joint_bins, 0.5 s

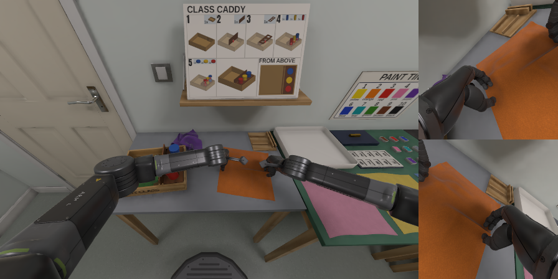R joints 59 61 -84 107 31 -54 75, 483 -283 14, 2 6 -100, 99 -13 1, 15, tips 15 33 123, 23 63 124, 6 63 124, -10 40 63, -21 40 56. L joints 66 9 -88 80 32 -63 69, 522 -74 15, -1 -5 -100, -97 24 -1, 26, tips 15 -26 124, 24 -67 125, 6 -67 125, -10 -40 65, -21 -39 59. Torso joints 297. Base. Head 0 42. Camera 93 -2 612, 72 0 -70, 0 -100 0

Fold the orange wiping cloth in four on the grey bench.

128 128 128 128 128 128 128 53 128 125 129 128 129 129 128 128 128 128 128 129 127 128 129 128 128 128 128 128 128 128 70 128 128 128 128 128 128 129 128 129 128 128 128 128 128 128 128 128 128 128 128 128
